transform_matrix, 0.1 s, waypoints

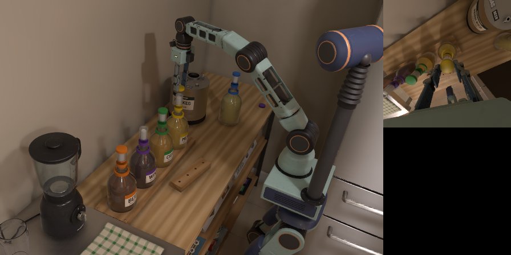R 625 -110 358, 0 1 -100, -18 -98 -1, 40. Base. Camera -101 1319 1219, 34 -75 -56, -88 -47 9
matrix: 0.984 -0.180 -0.004 0.625 -0.180 -0.984 0.009 -0.110 -0.005 -0.008 -1.000 0.358; gripper: 0.040
base: 0.000 0.000 0.000

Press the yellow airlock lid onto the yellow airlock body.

matrix: 0.984 -0.179 0.000 0.624 -0.179 -0.984 0.005 -0.109 0.000 -0.005 -1.000 0.333; gripper: 0.033
